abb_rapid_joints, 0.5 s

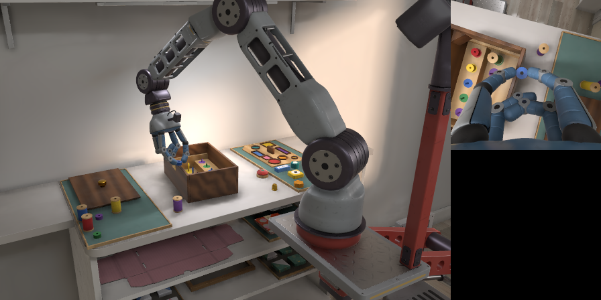R joints 63 35 94 6 72 -82, 546 -436 123, -8 37 -92, 96 28 2, 17, tips 19 -23 148, 18 10 146, -18 -20 97, -18 9 126. Torso joints 359. Base. Camera 953 686 601, -43 -83 -35, -89 46 0
MoveAbsJ [63.2,35.1,94.3,5.6,72.5,-82.2], vmax, fine, tool0;
g_MoveTo 17.3;
Set_thumb [18.6,-23.1,148.4];
Set_index [18.4,10.1,146.2];
Set_middle [-18.4,-19.7,96.8];
Set_ring [-18.4,9.4,125.8];
Set_torso [358.9];
Set_base [0.0,0.0,0.0];

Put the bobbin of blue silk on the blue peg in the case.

MoveAbsJ [71.7,38.5,90.2,-6.7,76.7,-100.7], vmax, fine, tool0;
g_MoveTo 14.2;
Set_thumb [18.5,-20.9,147.6];
Set_index [18.4,9.1,145.5];
Set_middle [-18.4,-21.6,97.2];
Set_ring [-18.4,14.7,121.3];
